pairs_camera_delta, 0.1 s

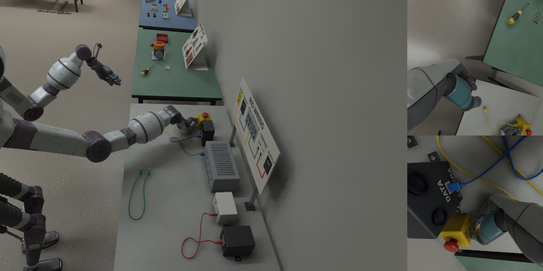R -56 -86 1687, 59 -34 73, -25 79 56, 2, tips 23 43 153, 24 75 156, 9 56 78. L -537 -338 1686, 83 54 12, 34 -33 -88, 10, tips 22 -36 153, 23 -80 155, 9 -54 93. Base. Camera 1885, 14 -75 -65

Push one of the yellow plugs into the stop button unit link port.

R: position x=+0 y=+0 z=+0 grip=+2 thumb thumb_x=+0 thumb_y=-3 thumb_z=+0 index index_x=-1 index_y=+2 index_z=+0 middle middle_x=+0 middle_y=-1 middle_z=+0 | L: position x=+0 y=+0 z=+0 grip=+1 thumb thumb_x=+0 thumb_y=+0 thumb_z=+0 index index_x=+0 index_y=+0 index_z=+0 middle middle_x=+0 middle_y=+0 middle_z=+0 | base forward=+0 left=+0 turn_left=+0.0
